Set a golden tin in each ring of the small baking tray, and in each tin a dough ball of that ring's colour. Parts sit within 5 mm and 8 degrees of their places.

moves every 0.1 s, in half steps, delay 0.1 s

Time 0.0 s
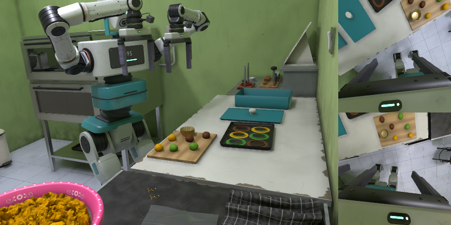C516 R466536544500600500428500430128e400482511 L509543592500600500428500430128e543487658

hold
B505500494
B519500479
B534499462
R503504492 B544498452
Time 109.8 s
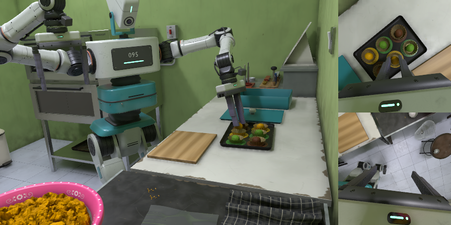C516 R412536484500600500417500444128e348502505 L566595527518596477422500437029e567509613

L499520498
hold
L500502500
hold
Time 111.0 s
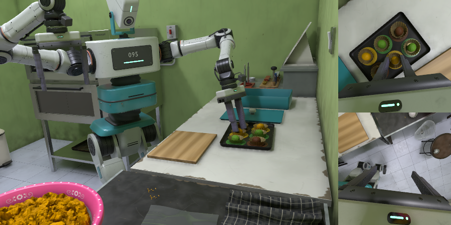C516 R412536484500600500417500444128e348502505 L566599527518596477422500437041e567510612

hold
L500474500500500500540
L499448503500500500540
L493424509500500500528
L485414521
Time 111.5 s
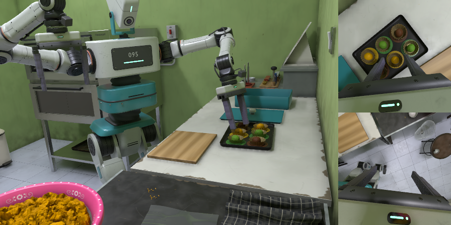C516 R412536484500600500417500444128e348502505 L566594527518596477422500437081e567508613

L474414538
L463426553
L456444563e498472555
L454460564
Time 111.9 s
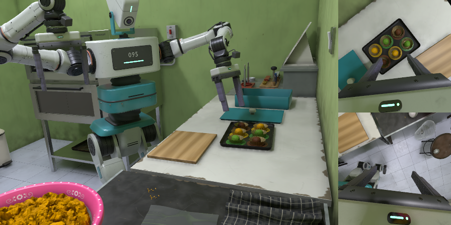C516 R412536484500600500417500444128e348502505 L561576535518596477422500437090e567501622

L460476555
L471486542
L486494523
hold
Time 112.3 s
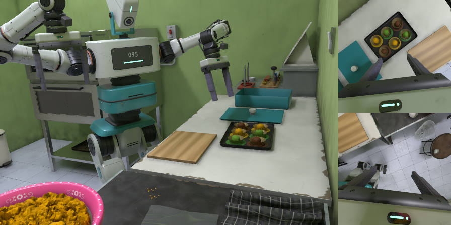C516 R412536484500600500417500444128e348502505 L553569546519595477422500437090e567499632

hold
hold
hold
hold
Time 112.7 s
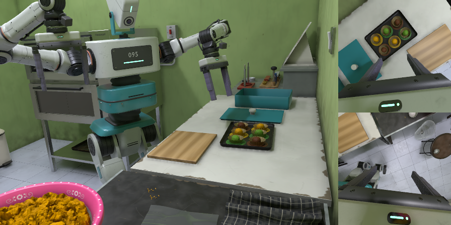C516 R412536484500600500417500444128e348502505 L552569547518596477422500437090e567499632

hold
hold
hold
hold
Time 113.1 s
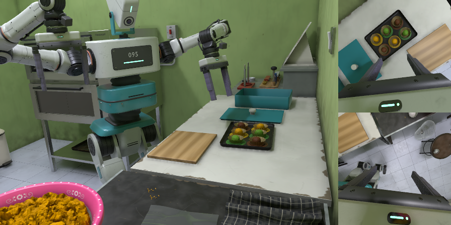C516 R412536484500600500417500444128e348502505 L552569547518596477422500437090e567499632

hold
hold
hold
hold
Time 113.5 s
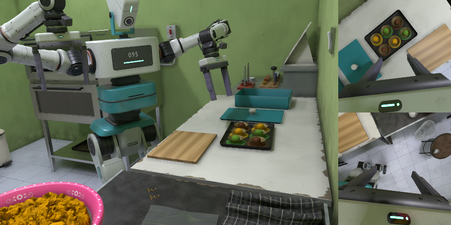C516 R412536484500600500417500444128e348502505 L552569547518596477422500437090e567499632

done
